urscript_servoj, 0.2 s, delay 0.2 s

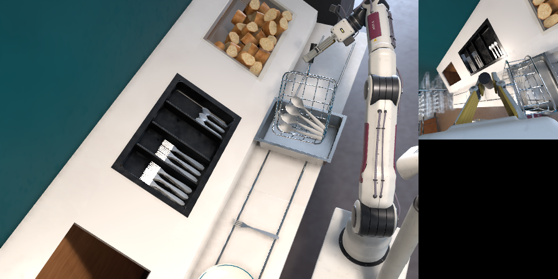R joints 72 40 44 -128 -108 133, 387 -452 453, 63 48 -61, 1 -79 -61, 20. Camera 89 902 1643, 31 -56 -77, -91 -41 -6
servoj([1.2534, 0.7045, 0.7664, -2.2323, -1.8923, 2.3218])
rq_move(219)

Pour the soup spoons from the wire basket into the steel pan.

servoj([1.2129, 0.5529, 0.9535, -2.3687, -1.7300, 2.0099])
rq_move(255)
